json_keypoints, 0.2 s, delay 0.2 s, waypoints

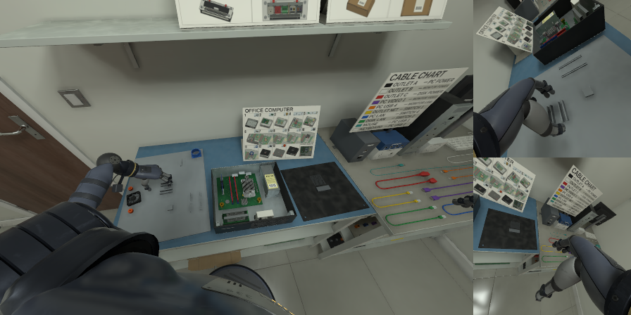R 410 -409 374, 0 0 -100, 100 0 0, 96, tips 15 -12 123, 21 106 124, 4 106 125, -13 107 122, -28 104 102. L 336 497 87, -3 4 -100, -68 73 5, 69, tips 15 -5 124, 24 -89 126, 6 -88 125, -10 -40 66, -21 -39 59. Base. Camera 122 28 727, 60 24 -76, 37 -93 0
{"right": {"points": [409.9, -409.5, 494.1, 351.8, -409.5, 374.1, 467.8, -409.5, 374.1], "thumb": [15.0, -12.0, 123.1], "index": [21.1, 105.6, 124.2], "middle": [4.0, 106.3, 125.3], "ring": [-12.5, 106.7, 121.6], "little": [-28.2, 104.4, 102.2]}, "left": {"points": [339.8, 492.7, 207.4, 305.8, 529.4, 89.6, 366.5, 464.8, 85.4], "thumb": [15.2, -4.9, 124.4], "index": [24.2, -88.7, 125.7], "middle": [6.2, -88.5, 124.9], "ring": [-9.6, -40.1, 66.1], "little": [-21.0, -39.3, 59.4]}, "base": [0.0, 0.0, 0.000]}

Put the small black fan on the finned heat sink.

{"right": {"points": [410.2, -409.5, 493.9, 352.2, -409.5, 373.9, 468.2, -409.5, 373.9]}, "left": {"points": [266.0, 608.9, 172.5, 232.6, 639.0, 52.7, 297.7, 578.8, 52.3], "thumb": [15.3, -4.9, 124.4], "index": [24.2, -88.9, 125.7], "middle": [6.2, -88.7, 124.9], "ring": [-9.9, -40.3, 65.4], "little": [-21.7, -39.3, 58.9]}, "base": [0.0, 0.1, 0.000]}
